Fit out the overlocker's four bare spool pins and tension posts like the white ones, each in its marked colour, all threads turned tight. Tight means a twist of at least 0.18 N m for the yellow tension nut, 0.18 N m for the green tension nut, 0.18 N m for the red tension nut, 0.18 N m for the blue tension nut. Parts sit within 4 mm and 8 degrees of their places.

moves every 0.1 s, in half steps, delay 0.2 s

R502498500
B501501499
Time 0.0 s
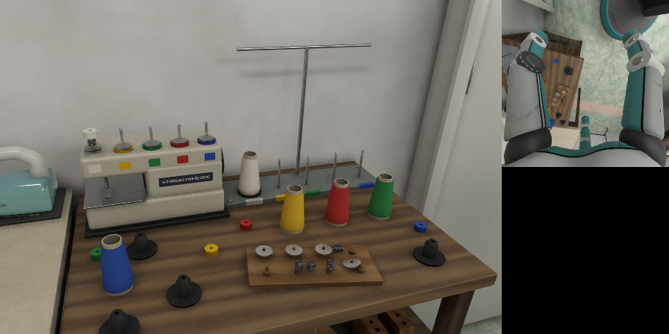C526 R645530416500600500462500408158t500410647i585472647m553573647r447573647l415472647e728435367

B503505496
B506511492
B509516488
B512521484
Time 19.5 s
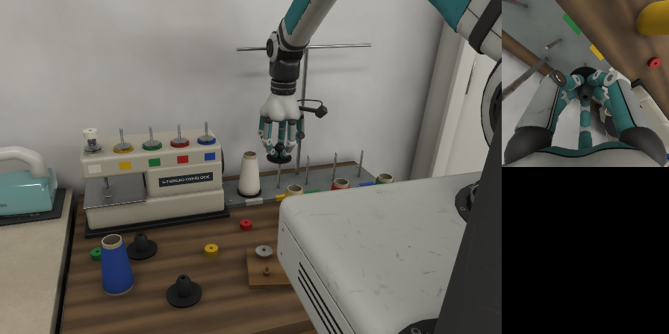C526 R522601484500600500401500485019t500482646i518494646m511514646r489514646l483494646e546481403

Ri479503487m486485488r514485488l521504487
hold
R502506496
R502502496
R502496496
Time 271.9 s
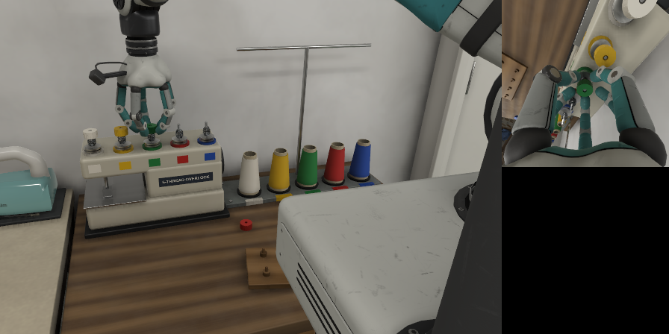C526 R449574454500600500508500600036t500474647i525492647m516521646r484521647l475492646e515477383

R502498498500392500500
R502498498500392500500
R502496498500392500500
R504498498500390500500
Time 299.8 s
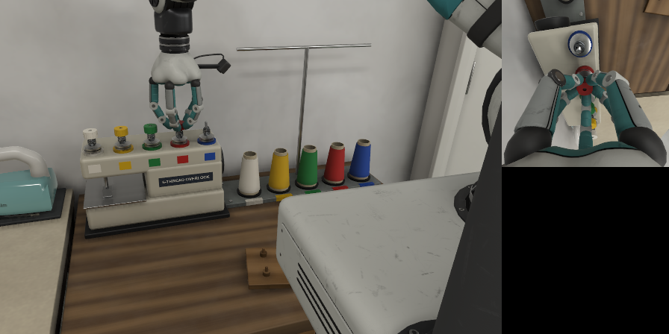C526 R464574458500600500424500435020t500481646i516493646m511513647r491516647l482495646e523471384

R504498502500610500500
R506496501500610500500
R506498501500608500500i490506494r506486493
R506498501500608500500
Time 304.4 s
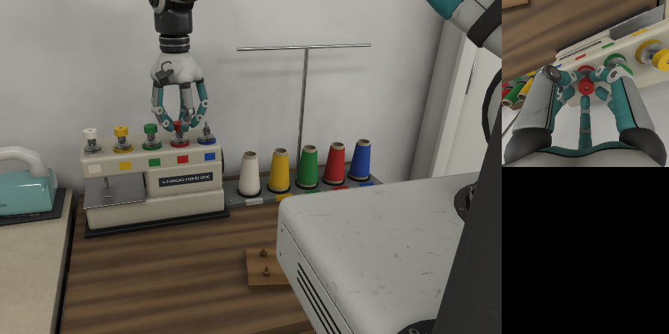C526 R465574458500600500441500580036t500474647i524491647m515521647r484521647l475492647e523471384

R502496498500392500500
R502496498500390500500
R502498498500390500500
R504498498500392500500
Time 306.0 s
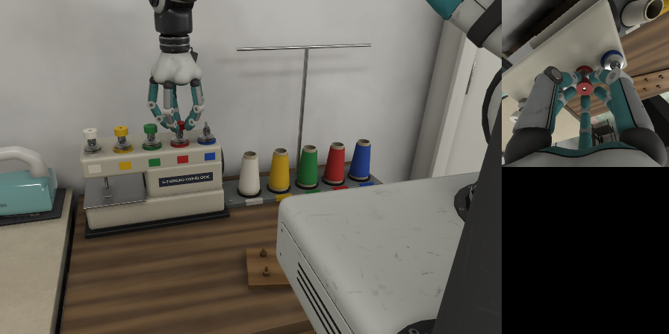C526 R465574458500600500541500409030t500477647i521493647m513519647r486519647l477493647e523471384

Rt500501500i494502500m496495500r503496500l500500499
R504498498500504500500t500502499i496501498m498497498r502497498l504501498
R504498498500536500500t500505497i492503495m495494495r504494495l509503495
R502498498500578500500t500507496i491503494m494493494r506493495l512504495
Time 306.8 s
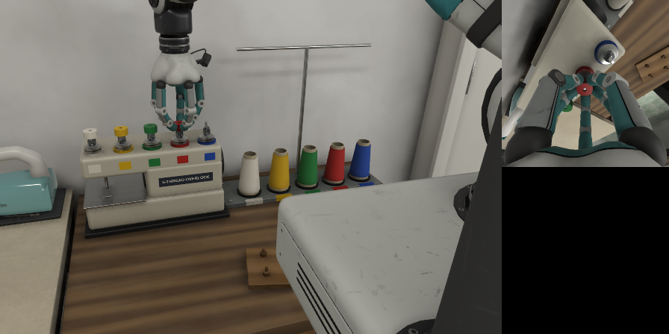C526 R465574458500600500495500400021t500481646i516494647m511514647r489516646l480494647e523471384

R504496500500610500500
R504496500500608500500m491490493
R504496500502608500500r506489494
R504496500502610500500
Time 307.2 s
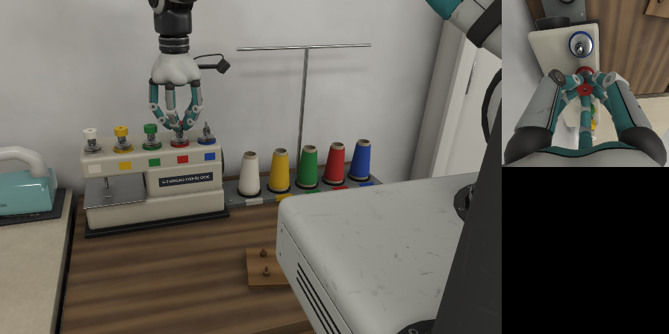C526 R464574458500600500425500434021t500482646i516495647m511514647r489516646l481494646e523471384

R504496500500610500500
R504496500500608500500
R504496500500608500500
R506496501500608500500
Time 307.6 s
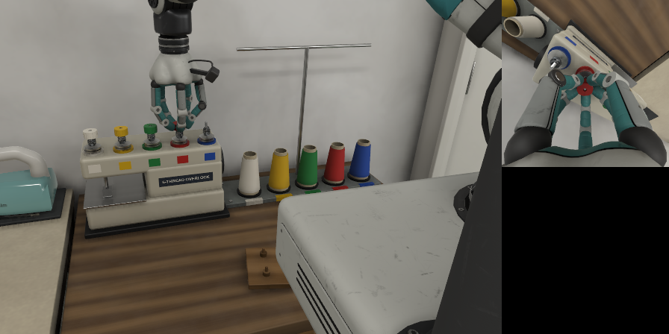C526 R464574458500600500400500508021t500482646i516495647m511514647r489516646l481494646e523471384

R506496501500610500500
R506496501502610500500
R506496501502608500500
R506496501500608500500
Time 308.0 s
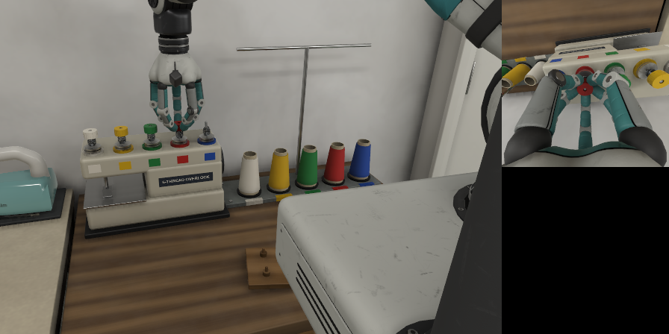C526 R464574458500600500436500576020t500482646i517495647m511514647r490515646l481494646e523471384

R506496501500610500500i487504493m490491493r505489494l512503494
R506496499500610500500
R506496499500608500500
R506496499500608500500
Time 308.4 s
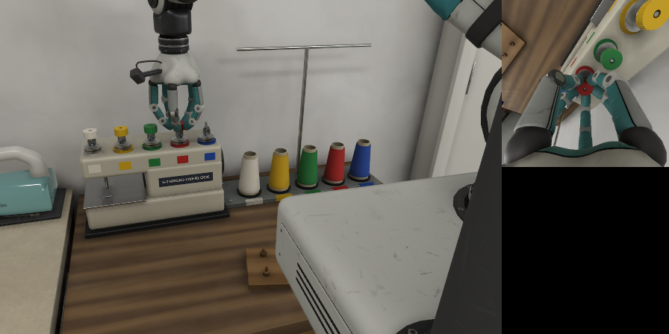C526 R464574458500600500510500600020t500481646i517494647m511514647r490515646l481494646e523471384

R506496499500610500500
R506496499500610500500
R506496499500608500500
R506496497500608500500
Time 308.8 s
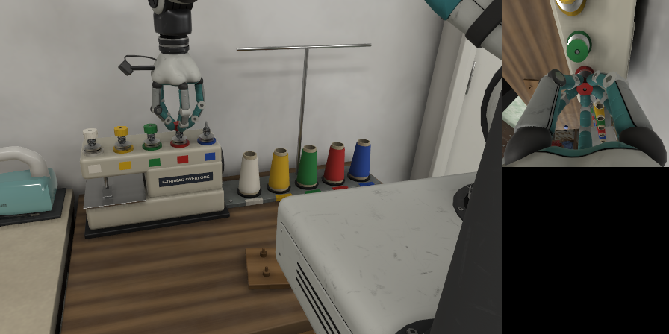C526 R464574459500600500578500562020t500481646i517494647m511514646r489515646l481494646e523471384

R504496496500608500500
R504496498500610500500
R504496498500610500500
R504496498500590500500t500505498i493502496m495495497r503494497l507502497
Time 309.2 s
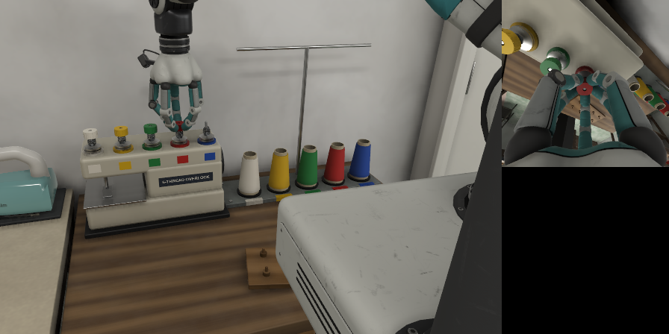C526 R464574459500600500599500488020t500481646i517494647m511514646r489515646l481493647e523471384

R504496498500548500500t500501500i499500500m500499500r501500500l501500500
Rt500499500i501500500m501500500r500501500l500500499
Ri501500500m501501500l500500499
R502498498500500500500t500499499i501500499r500500499l500500499
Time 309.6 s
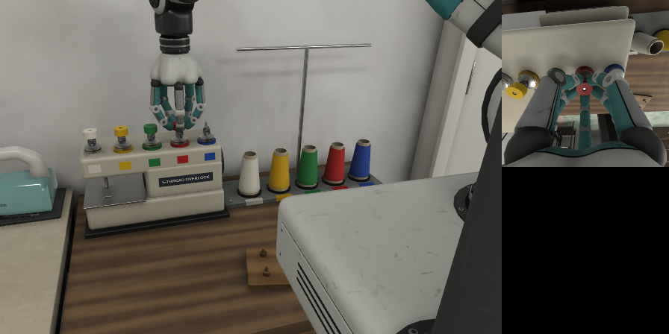C526 R465574458500600500575500433021t500481647i517494647m511514647r488515647l480493647e523471384

Ri501500500m501501500r499501500l499500500
Rt500496500i504499500m502504500r497504500l496499500
Rt500495500i507498500m503506500r497505500l495498500
R502496498500496500500i506498500l496499500
R502498498500464500500l499500500
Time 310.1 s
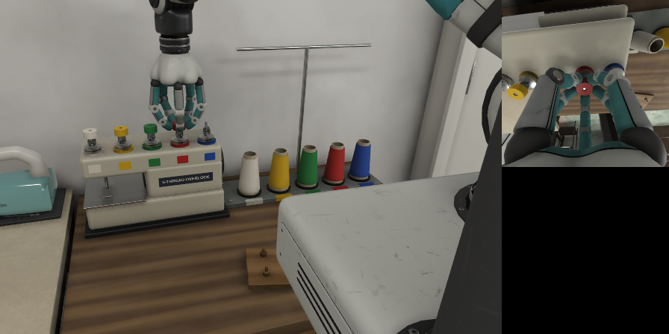C526 R465574458500600500574500433026t500478646i519494647m513516647r487517647l478492647e523471384

R502498498500422500500
R502498498500398500500
R502498498500392500500
R504498498500392500500
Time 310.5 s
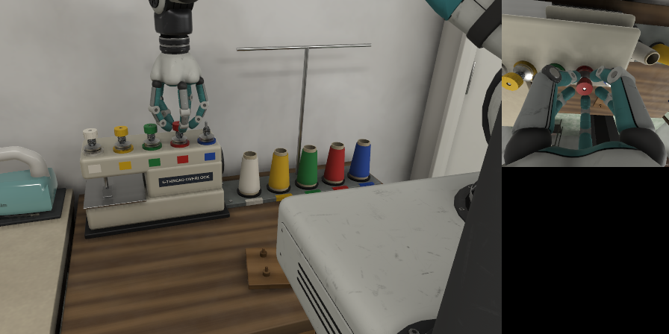C526 R465574458500600500590500455036t500474646i525492647m515521647r485521646l475492647e523471384

R504498498500392500500
R504496498500392500500
R502496498500392502500
R502498498500390502500
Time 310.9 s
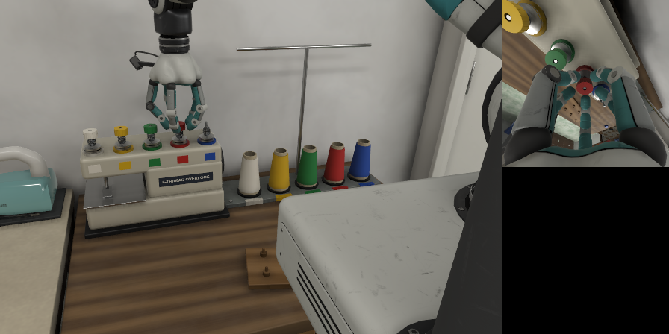C526 R465574458501600500595499532036t500474646i525492647m515521647r485521647l475492647e523471384

R502498498500390500500
R502498498500392500500
R502496498500392500500
R504498500500392500500
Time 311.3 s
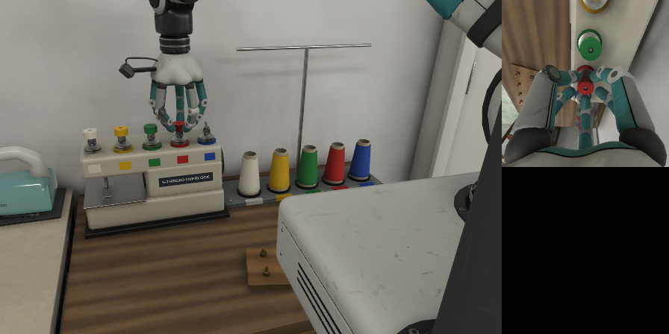C526 R465574458500600500542500591036t500474646i525492647m515521647r485521647l475492647e523471384

R502496498500392500500
R502498498500392500500
R502498498500390500500
R504498498500390500500
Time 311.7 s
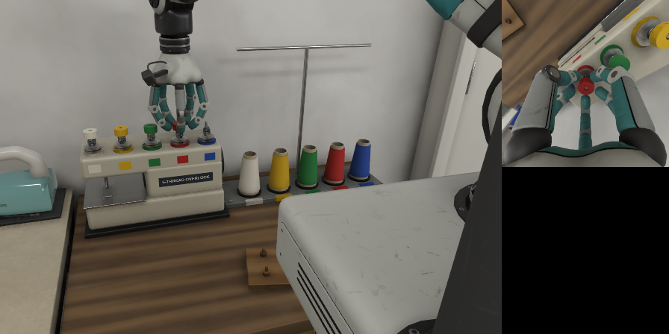C526 R465574458500600500465500594036t500474646i525492647m515521647r485521647l475492647e523471384

R502496498500392500500
R502496498500392500500
R502498498500392500500
R502498498500392500500
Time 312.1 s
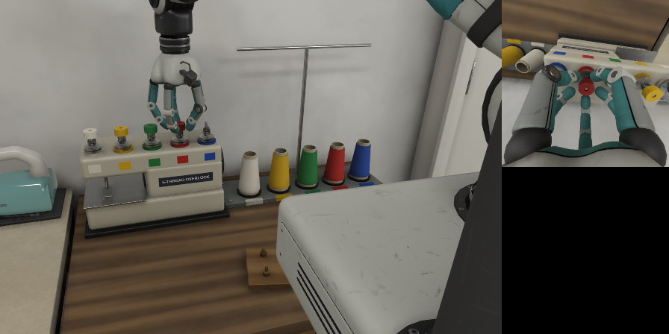C526 R465574458500600500409500541036t500474646i525492647m515521647r485521647l475492647e523471384

R502498498500392500500
R502498498500390500500
R504498498500390500500
R504498498500392500500
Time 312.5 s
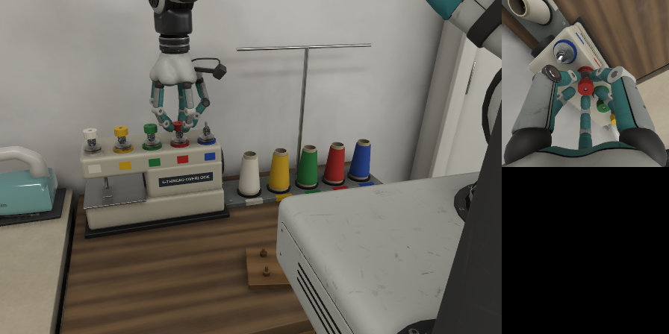C526 R464574458500600500407500463036t500474646i525492647m515521647r485521647l475492647e523471384

R502498498500392502500
R502496498500392502500
R504496500500392500500
R504498500500392500500
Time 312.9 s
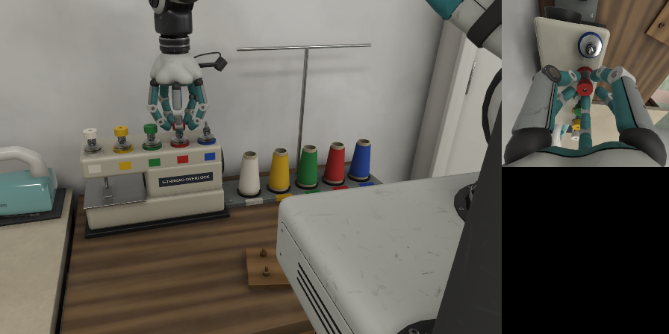C526 R464574458500600500462500408036t500474646i525492647m515521647r485521647l475492647e523471384

R502498498500410500500t500503500i496501500m498497500r502497500l503501500
R502498496500452500500t500505500i494502500m497496500r503496500l505502500
Rm497496500
R502498498500498502500t500505500i494502499m497495500r503496500l505502500
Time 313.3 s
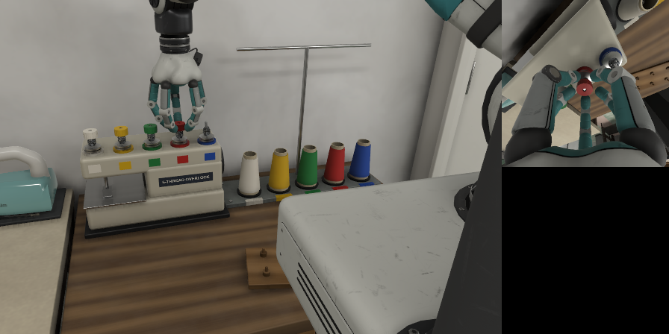C526 R465574459500600499535499406035t500474646i524492647m515521647r485521647l476492647e523472384

Rt500504500i494502499m497495500r503496500l505502500
Rt500505500i495502500m496495500r503496500l505502500
Rt500499500i500501500m498497500r500500499l501500500
R504498498502520500500t500504498i493502496m495494496r504493496l508502496
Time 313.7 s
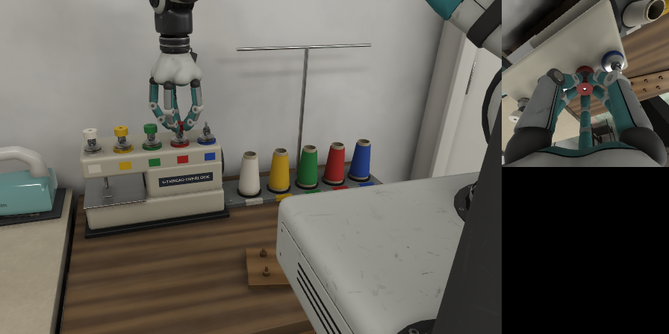C526 R464574458500600499541500409024t500480647i518494647m512515647r488517647l480494647e523471384

R504500498500562500500t500510494i486505491m491488491r509487491l515504491
R502498498500594500500t500515491i480507487m487483486r513482487l522507486
R502498500500606500500t500515492i480508487l522507486
R502496500500608500500r511482488
